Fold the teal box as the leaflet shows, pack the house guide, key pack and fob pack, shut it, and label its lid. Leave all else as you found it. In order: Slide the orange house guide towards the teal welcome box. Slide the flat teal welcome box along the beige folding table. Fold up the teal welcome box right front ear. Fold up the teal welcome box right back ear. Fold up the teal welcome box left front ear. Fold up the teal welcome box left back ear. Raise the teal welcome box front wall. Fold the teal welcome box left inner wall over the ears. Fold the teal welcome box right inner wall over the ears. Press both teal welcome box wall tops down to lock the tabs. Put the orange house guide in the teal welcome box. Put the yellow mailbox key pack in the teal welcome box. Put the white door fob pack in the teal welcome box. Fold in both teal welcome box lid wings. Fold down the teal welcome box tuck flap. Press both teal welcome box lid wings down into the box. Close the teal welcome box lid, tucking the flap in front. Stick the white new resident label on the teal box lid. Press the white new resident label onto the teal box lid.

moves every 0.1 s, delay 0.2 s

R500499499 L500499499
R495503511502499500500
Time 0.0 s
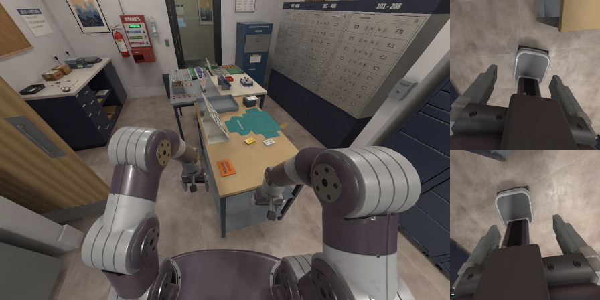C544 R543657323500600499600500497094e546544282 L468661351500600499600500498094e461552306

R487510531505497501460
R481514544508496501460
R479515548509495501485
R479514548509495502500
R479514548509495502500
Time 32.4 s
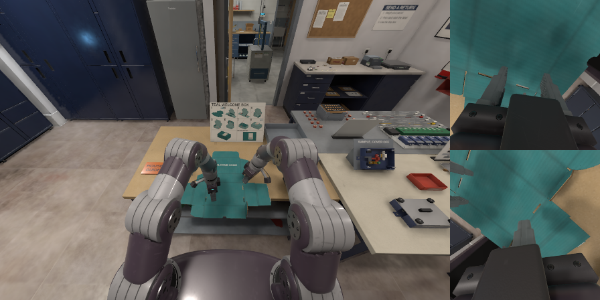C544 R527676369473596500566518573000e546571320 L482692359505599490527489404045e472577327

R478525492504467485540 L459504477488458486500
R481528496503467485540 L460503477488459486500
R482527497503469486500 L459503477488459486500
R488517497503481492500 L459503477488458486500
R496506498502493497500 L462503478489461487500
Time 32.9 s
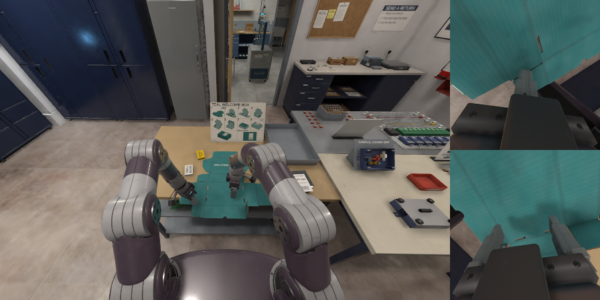C544 R515688364502600498514502599080e529577321 L461694347541590487578458454000e445578328

L477502486493476492500
L493500494
hold
hold
hold
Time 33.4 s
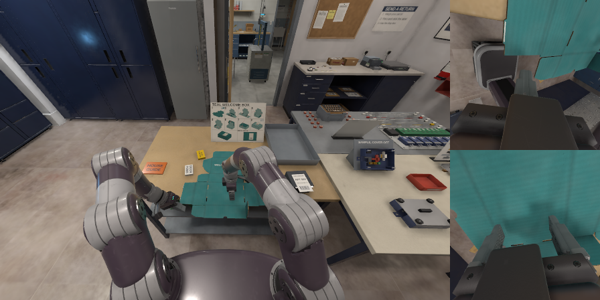C544 R513691364507600500503500600080e525581321 L449695341558582498581442498000e424582323

hold
R500498498 L501500499
R501498497 L502500500
hold
hold
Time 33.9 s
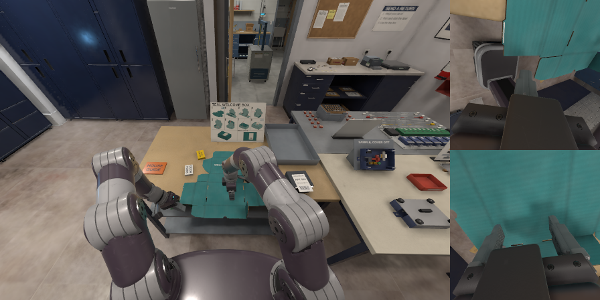C544 R513691363507600500503500600080e525580321 L449695341558582498582442497000e424582323

hold
R503510498 L503504498507500500500
R504519497 L504509496515500500500
R504519497 L504511496518500500500
R502513498501500500500 L505513496516500500500
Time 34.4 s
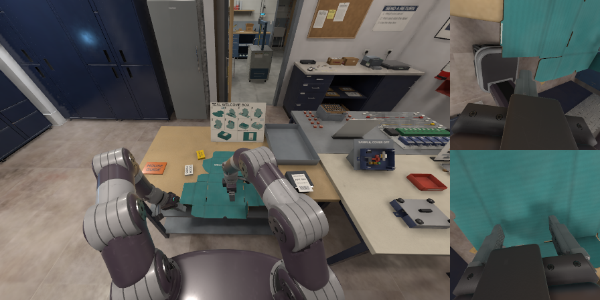C544 R513694362507600500503500600080e525581321 L449697341558582503582443493000e424582322

R502506499507500500500 L513523501510500500500
R502504499514500500500 L522531506
R502503500517500500500 L522523506
R501504499516500500500 L517507503e508505512
R500505499510500500500 L510492499e503491507
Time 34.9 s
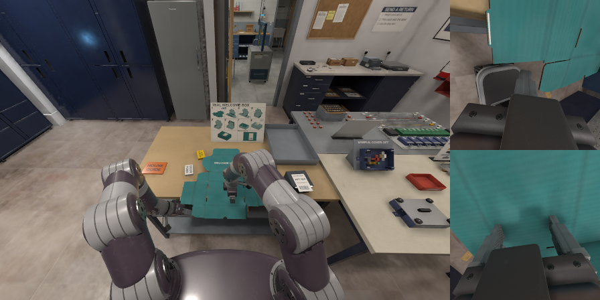C544 R514697364508599514503486599081e525583322 L456708342558579518581444483000e425593323

L506484496e504483498
Re498505500 L508477495e507477494
L514474495
L521475495
R501506500 L526478494
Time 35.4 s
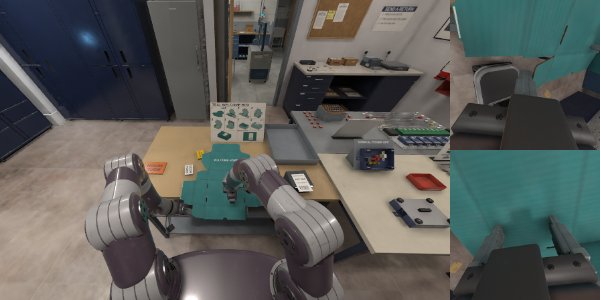C544 R514697363508596525503474597080e524582315 L460702340558579519582445483000e428589324

L529484495
L530491497
L531498499500499502500
L531503501501499505500
L531509503501498508500
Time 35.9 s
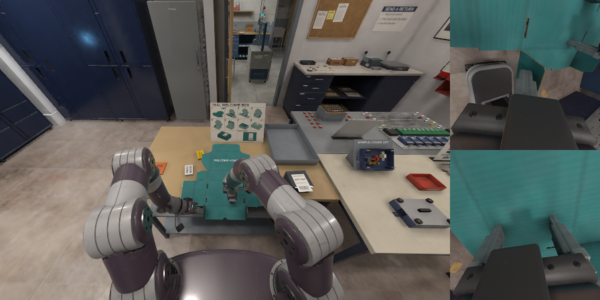C544 R514697363507597525503475597080e524582315 L474694338557580519582445483000e440579321

L529514504500497510500
L522516504500497510500
L515515504500498508500
L507510502500499505500
L503504501
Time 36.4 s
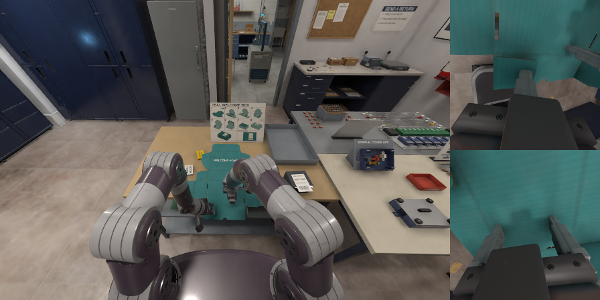C544 R513697363507597525503475597080e524582315 L487700339542588522590460487000e460580319

L503503501500500501500
L501501501
L494491498
L484481496500501497500
L478475495500501496500
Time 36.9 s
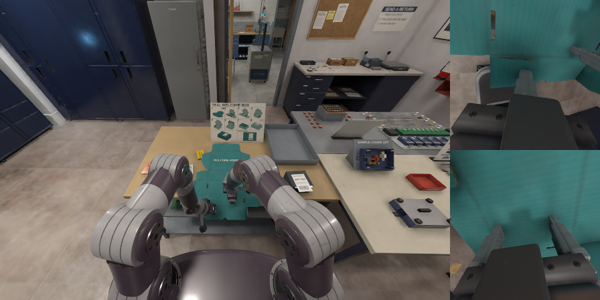C544 R514697363507596526503474596080e524582315 L488702340538590523592464487000e464582318

L476474494500501496500
L474474494500501496500
L473475493499502495500
L472475494499502494500
L473478498499502494500
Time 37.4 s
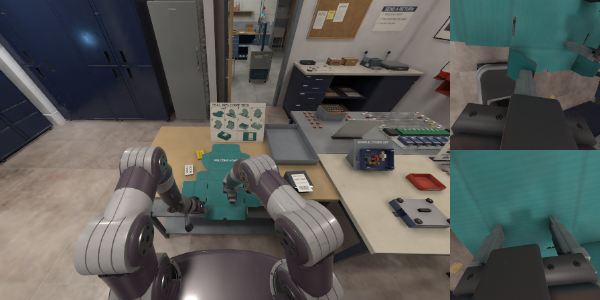C544 R514697363507597525503475597080e524582315 L476689337545587522589457486000e452571314

L477488519499501495500
L481499541
L483504553500501498500
L484505555500501498500
L483504554500500498500
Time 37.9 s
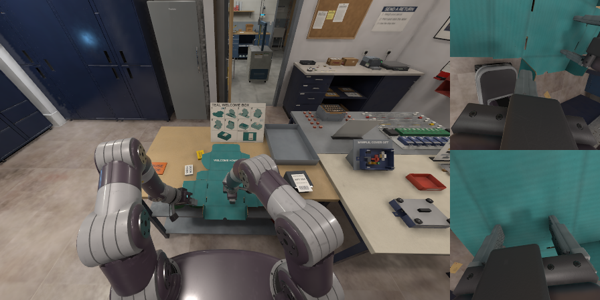C544 R514697363507597525503475597080e524582315 L465682347552583520585450484000e439567316

L483504554501500498500
L483504554501500498500
L483505554501500498500
L483505554501500498500
L484504550501500498500
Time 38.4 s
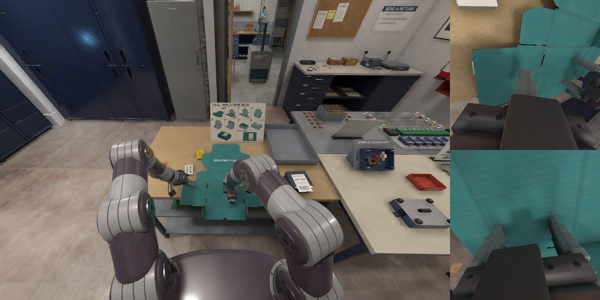C544 R514697363507597525503475597080e524582315 L458685373556581519583447483000e435578328

L490502532
hold
L499499501
hold
L501502500
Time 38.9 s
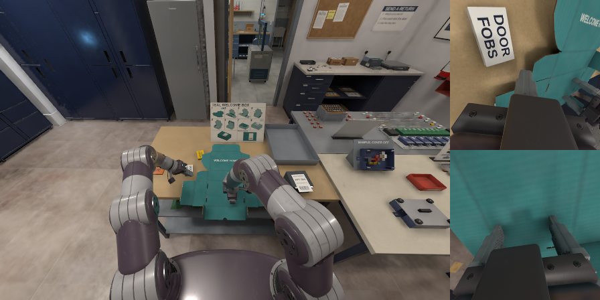C544 R514697363507597525503475597080e524582315 L452687392558579519581445483000e432592335

L511516504
L521529507
L521523505
L516508501
L509492497500500500500
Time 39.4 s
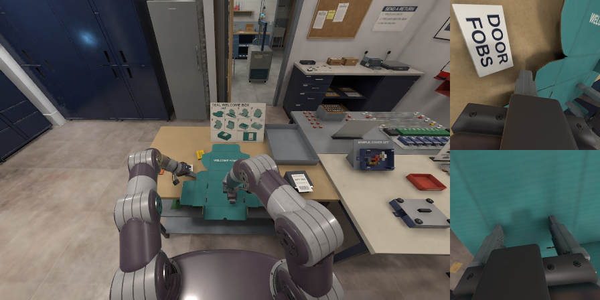C544 R514697362507597525503475597080e524582315 L457695394558579519581445483000e434597337

L506483495
L509477493
L515475492
L522475492
L526478494
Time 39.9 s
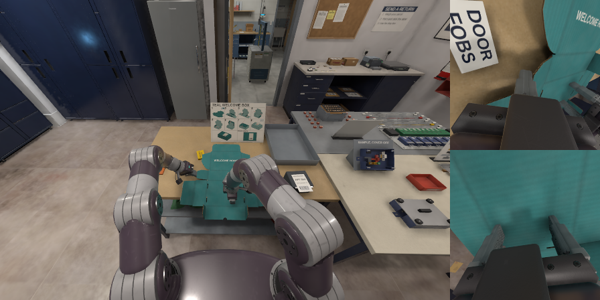C544 R514697363508597525503475597080e524582315 L462688393558579519582445483000e438592336

L528484496
L530491497
L531498499500499502500
L531504500500498505500
L530509502500498508500
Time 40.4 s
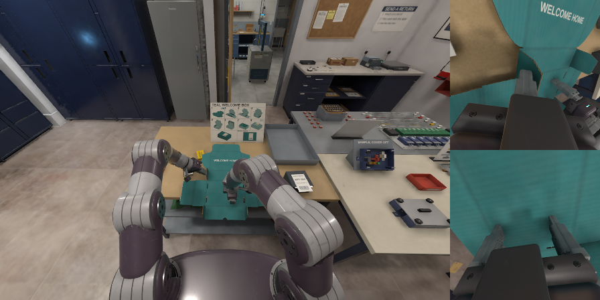C544 R514697363507597525503475597080e524582315 L475680390557580519582445483000e445582334

L529513503500498510500
L522516504500497510500
L515516504501497509500
L507510503501498506500
L503504501
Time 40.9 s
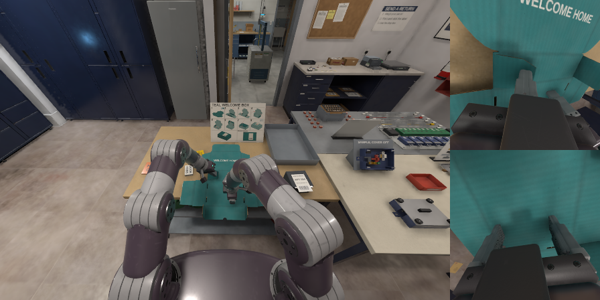C544 R513697363507597525503475597080e524582315 L489687391543588522590459487000e459583334

L502502500500500501500
L500500500
L493491497500500499500
L483480495500501497500
L477474493500501496500
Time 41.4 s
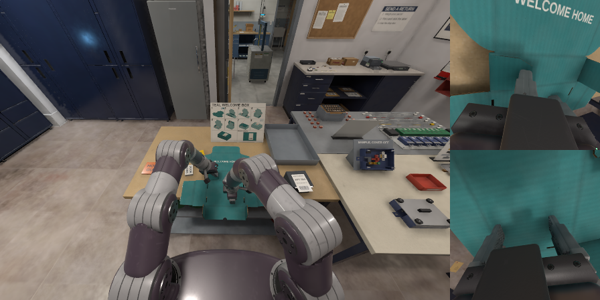C544 R514697363507597524503476597080e524582315 L490688392539589523592464487000e462583334

L476473493499501496500
L475475493499501496500
R501506501499500499500 L473475494500502495500
R501507501494500499500 L472475494500502494500
R502508501488500499500 L475478496499501496500
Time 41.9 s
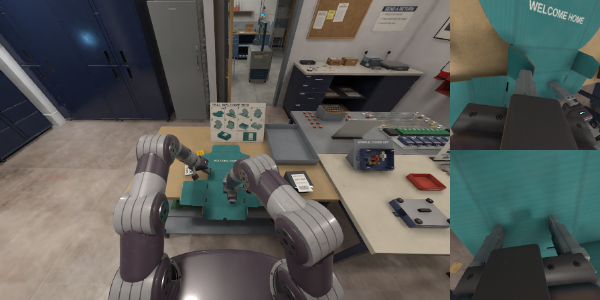C544 R513697363507597525503475597080e524582315 L478675388545587522589457486000e454574330

R502508501484500499500 L489491510498499506500
R502508501485501500500 L504505524498496517500
R502507502491501500500 L514512533498495522500
L516512535499494523500
L515512535499494524500
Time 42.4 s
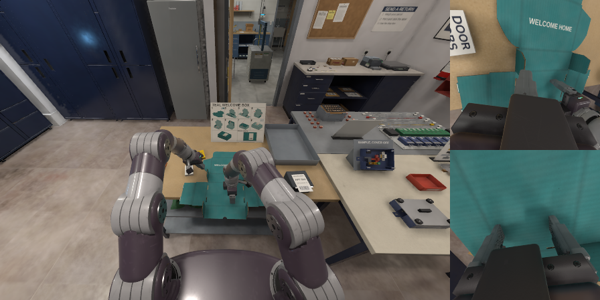C544 R514698362506600499503500600080e524584324 L472671394535591521594467489000e451571329

L513512533499495522500
L508508522500496515500
hold
hold
hold
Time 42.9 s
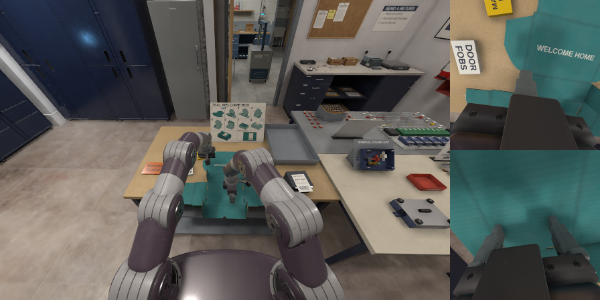C544 R513698363506600499503501600080e524584324 L478676408502598520600499496000e466586336

hold
hold
L501500500
L501500501
hold
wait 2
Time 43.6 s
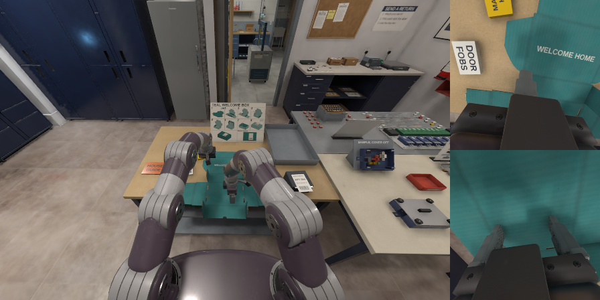C544 R513698363506600499503501600080e524585324 L478676408501598520600500497000e467587337

L500513498
L499527496
L498534496
L498531496
L499519493
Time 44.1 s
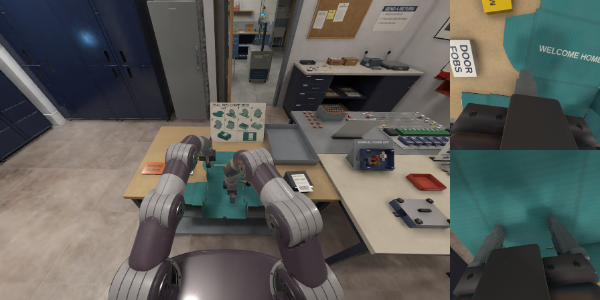C544 R513698363506600499503501600080e524585325 L478682408501598520600500497000e467590338

L500505490
L501497490
L501495492
L500494491
L500491489
